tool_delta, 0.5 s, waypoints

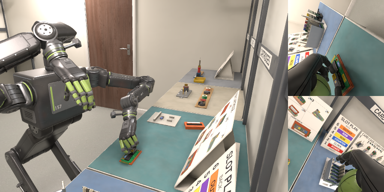R -205 230 614, 0 100 0, 84 0 -55, 96, tips 15 -12 123, 21 106 124, 4 106 125, -13 107 122, -28 104 102. L -42 522 776, 42 88 -21, 41 2 91, 20, tips 17 -22 107, 17 -70 108, 6 -45 63, -10 -43 56, -22 -41 51. Base. Camera 538, 0 33 95, 100 -1 0

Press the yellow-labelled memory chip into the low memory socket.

R500501500500500500500 L501499505500500500485t500494498i501507498m500500500r500500500l500500501 B500500500
